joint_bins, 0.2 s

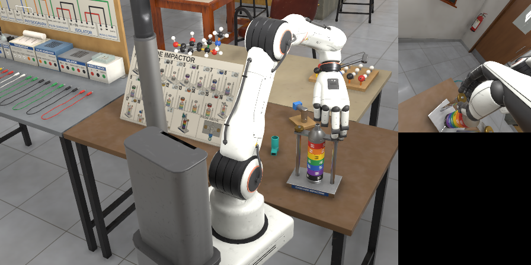R joints -8 22 93 -59 120 112, 523 -22 232, 0 -1 -100, -78 -62 0, 21, tips 20 45 176, 34 89 178, 9 87 177, -14 57 85, -30 57 77. Torso joints 513. Base. Camera -704 -715 1083, 57 63 -52, 71 -70 -7

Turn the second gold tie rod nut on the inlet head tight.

119 115 147 121 101 111 44 128 126 128 128 130 128 128 129 128 128 128 128 128 128 128 128 128 128 128
